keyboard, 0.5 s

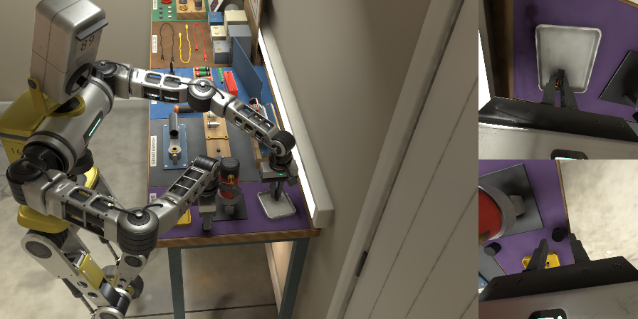R -49 1096 915, 0 100 0, 13 0 -99, 41. L 167 1121 1053, 0 100 0, -99 0 -16, 11. Base. Camera 1144, 3 68 73, 100 -4 0

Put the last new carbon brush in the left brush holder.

L> a33 r70 w8 e1 x11
